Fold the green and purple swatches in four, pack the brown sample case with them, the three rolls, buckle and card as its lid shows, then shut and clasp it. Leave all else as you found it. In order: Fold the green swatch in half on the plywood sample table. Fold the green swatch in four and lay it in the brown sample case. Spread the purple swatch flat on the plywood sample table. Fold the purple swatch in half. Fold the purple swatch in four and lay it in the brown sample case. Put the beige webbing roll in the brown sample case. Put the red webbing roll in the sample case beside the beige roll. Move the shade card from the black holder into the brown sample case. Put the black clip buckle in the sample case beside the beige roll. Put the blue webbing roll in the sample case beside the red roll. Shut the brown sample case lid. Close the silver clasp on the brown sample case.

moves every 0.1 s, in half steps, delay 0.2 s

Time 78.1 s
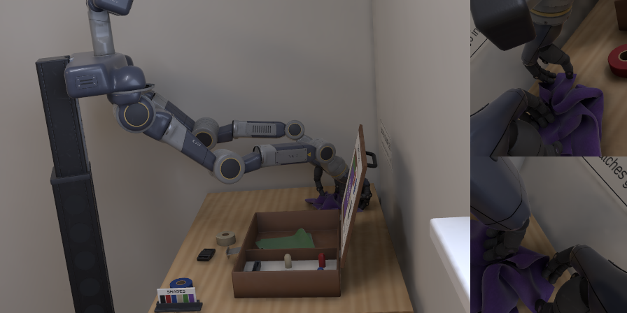C515 R580669708500600500592500539029t515524624i524569625m506567625r490540566l478539559e483615670 L564665734500600500413500549027t515474624i521432625m504433626r487431621l472430609e465610760

Rt500504500i500496500m500495500 Lt500496500i500504500m500505500r500504500l500505500
Rt500505500i500495500m500495500 Lt500496500i500504500m500505500r500504500l500505500
Rt501505500i500495500m500495500 Lt500496500i500504500m500505500r500504500l500505500
Rt501506500i500495500m500495500 Lt500496500i500504500m500505500r500504500l500505500
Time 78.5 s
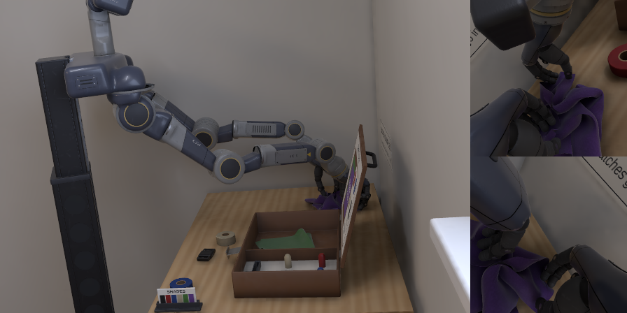C515 R580669708500600500592500539021t514526624i524564625m506561625r490540566l478539559e483615670 L564665734500600500413500549016t515469624i521437625m504440625r487436621l472437609e465610760

Rt501506500i500495500m500495500 Lt499496500i500504500m500505500r500505500l500505500
Rt500506500i500495500m500495500 Lt499495500i500504500m500505500r500505500l500505500
Rt500506500i500494500m500494500 Lt500495500i500505500m500505500r500505500l500505500
Rt500507500i500494500m500494500 Lt500495500i500505500m500505500r500505500l500505500
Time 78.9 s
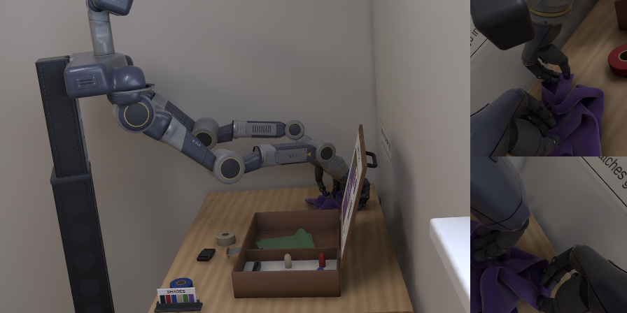C515 R580669708500600500592500539012t515530625i524559626m506555626r490540566l478539559e483615670 L564665734500600500413500549007t515465624i521441625m504445626r487440621l472442609e465610760

Rt500507499i500494499m500494499 Lt500494500i500505500m500506500r500505500l500505500
Rt500503499i499493499 Lt500493500i500506500r500505500l500504500
Rt501508498i499496499 Lt500494499i500507499r500505500
Rt501516495i498494497m499493496r500500499l501500499 Lr500505500
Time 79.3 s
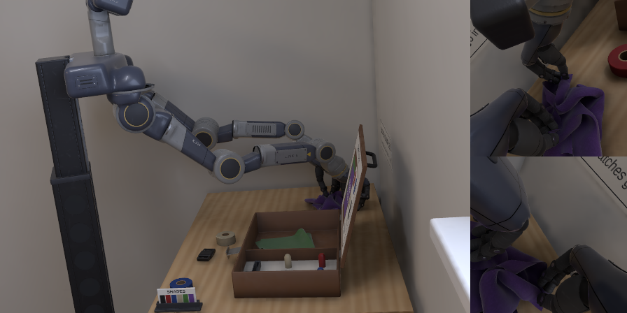C515 R580669708500600500592500539004t515533626i525553626m507550627r490540566l478539559e483615670 L564665734500600500413500549000t515462626i521446626m504449627r487447621l472448609e465610760

Rt502524492i497491496m498490494r500500497l501500497 Lt501486495i499507497m500507496
Rt503526491i497491496m498489494 Lt502477492i499509496m500509495
Rr500500497l501500497 Lt503471489i498511495m501510494
Rr500500497l500500498
